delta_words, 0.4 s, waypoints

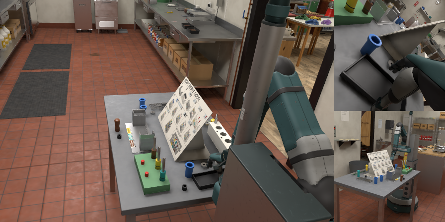R 272 826 944, 6 100 2, -34 0 94, 95, tips 15 -8 124, 21 101 125, 4 103 125. Base. Camera 1714, 4 49 87, 100 -7 0

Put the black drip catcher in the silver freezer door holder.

R down 13 tipaway 0 close 4t500502500i500499500m500497500 B500500500
